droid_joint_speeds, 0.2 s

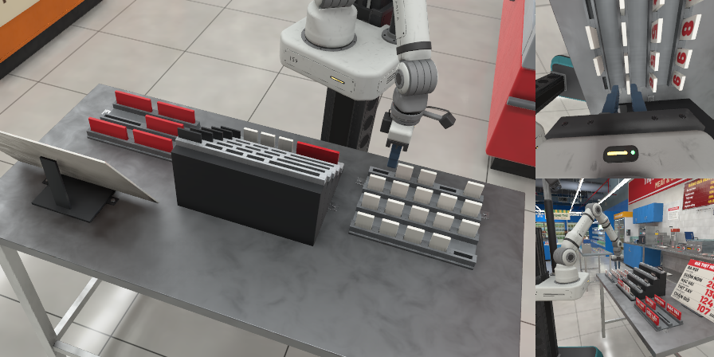R joints -52 35 105 -1 40 123, 384 415 118, 1 -1 -100, 94 34 0, 20. Torso joints 533. Base. Camera 1303 768 957, -56 -44 -70, -64 77 3

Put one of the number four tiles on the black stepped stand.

[-0.23, 0.43, -0.72, 0.00, 0.30, 0.23, 0.82, 0.000, 0.000, 0.000, 0.00]
